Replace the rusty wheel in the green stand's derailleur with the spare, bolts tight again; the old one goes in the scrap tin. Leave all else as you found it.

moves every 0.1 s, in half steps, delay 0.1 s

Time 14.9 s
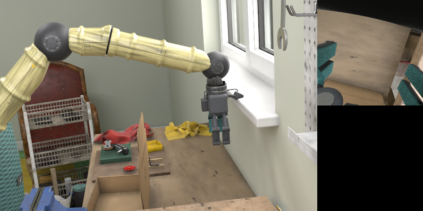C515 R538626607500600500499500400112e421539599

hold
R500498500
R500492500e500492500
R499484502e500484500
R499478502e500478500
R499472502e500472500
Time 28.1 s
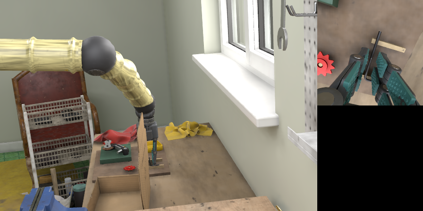C515 R477673698500600500600500508018e450552599

hold
R500498500500500500482
hold
hold
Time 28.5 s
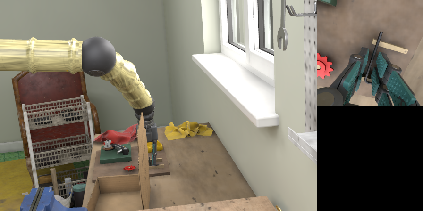C515 R477674698501600500600499508018e450552599

hold
hold
hold
R494488500
R486476501500496500500
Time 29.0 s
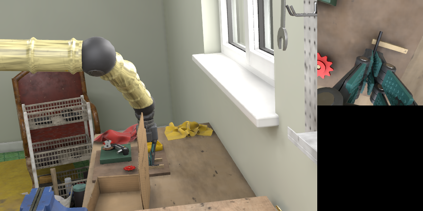C515 R477674698501600500600499508004e450552599

R465470504500474500500e502484488
R444472507500450500500e502486486
R431478510499430502500e501482493
R427484512497418503500e500484506
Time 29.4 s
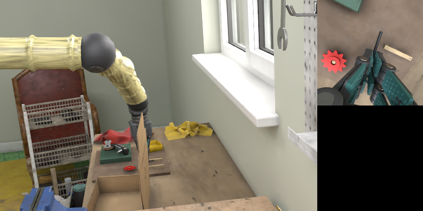C515 R470668698501600501596499528004e451548597

R422492512492414506500e500488518
R419498512484412510500e499492544
R417504511470412514500e496494583
R417506511457414516500e490496614
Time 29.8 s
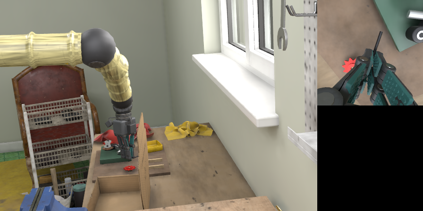C515 R453666700499600494560505580004e451546601

R422510512456420515500e483504625
R429514513459430515500e477506620
R453514515471454510500e479512590
R477514517486478504500
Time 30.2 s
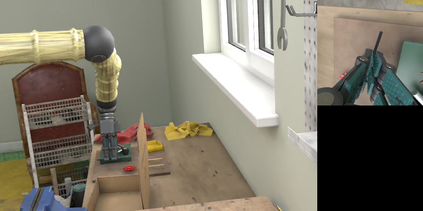C515 R436669702501593464503536593004e447546625

R493502518
R499488517
R499482517506500500500
R498482521513500500500
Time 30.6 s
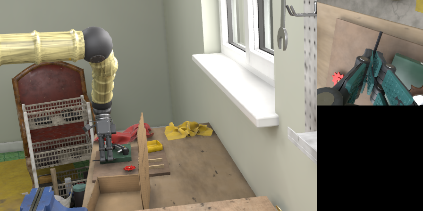C515 R433669706503591458493542590004e445547633

R499488520527500502500
R499492517541500504500e519500422
R498494514544500503500e519504409
R499494510540500502500e515502421
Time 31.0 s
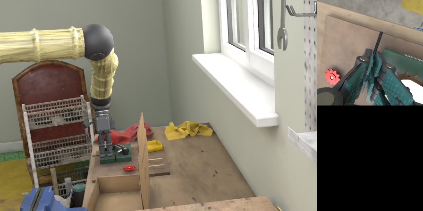C515 R432667710502597475492525597004e447545625

R499478504530500502500e510494435
R500458500521502502500e508484441
R498448499517510501500e506480450
R497452503517524501500e503486456
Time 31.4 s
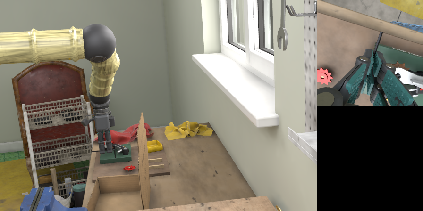C515 R432661712500600499493501600003e450543610

R500464518511550499500e501488483
R500486531504574498500e499500517
R500498537500584500500e497508534
R506496536500586500500e497508531
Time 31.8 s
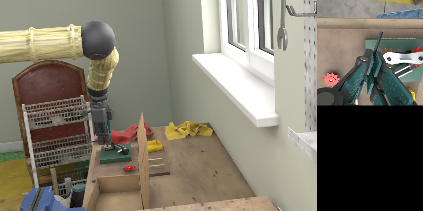C515 R432654715502600507528493596003e451541606

R510494532500586500500e496510536
R514496527501586498500e496512533
R515496526500584497500e496510526
R516496524500584500500e496506526
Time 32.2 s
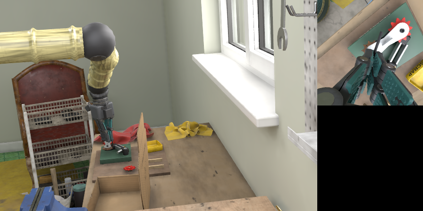C515 R434653722505600504581493558003e450543613

R519496518500584500500e496510523
R520494514500584500500e497510516
R518496510501584498500e497508516
R519496506501584498500e498506512
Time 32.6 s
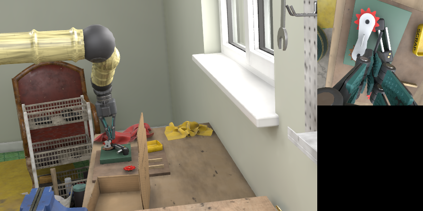C515 R438652726506600500600494499003e449545618

R519496503500586500500e498504512
R517496499500586500500e499506507
R514494496500586500500e500506500
R511496491498586499500e501508493
